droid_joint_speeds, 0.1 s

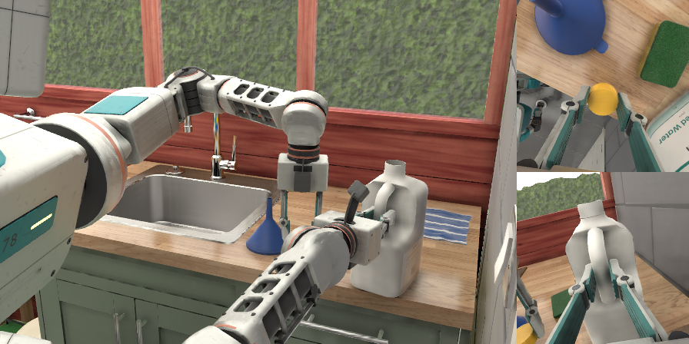R joints 92 -16 -77 60 -131 15 11, 666 393 155, 36 93 -11, 93 -36 0, 20. L joints -24 109 46 113 -110 107 99, 510 456 61, -1 1 -100, 99 13 -1, 41. Torso joints 159. Camera 644 -565 543, -20 93 -31, 98 22 1

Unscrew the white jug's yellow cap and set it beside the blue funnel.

[0.00, 0.01, 0.01, 0.01, -0.01, 0.01, 0.00, 1.00, -0.09, -0.01, -0.06, 0.04, -0.01, -0.17, 0.07, 0.78, 0.000]
